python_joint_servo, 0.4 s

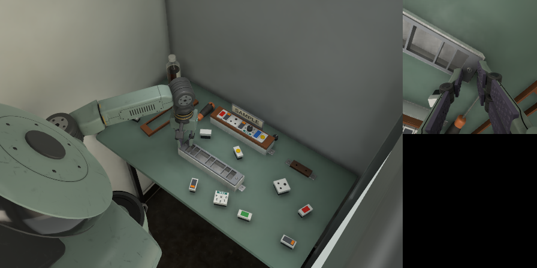R joints -81 91 86 113 87 93 116, 642 186 58, 0 0 -100, -52 86 0, 24. Torso joints 605. Base. Camera 94 -374 1130, 45 40 -80, 65 -76 -1
arm.servo_j([-1.406, 1.596, 1.505, 1.969, 1.523, 1.623, 2.031])
arm.gripper.move(0.024)
torso.move(0.605)
base.move(0.000, 0.000, 0.000)

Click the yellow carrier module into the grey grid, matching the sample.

arm.servo_j([-1.362, 1.635, 1.469, 1.952, 1.473, 1.642, 1.806])
arm.gripper.move(0.062)
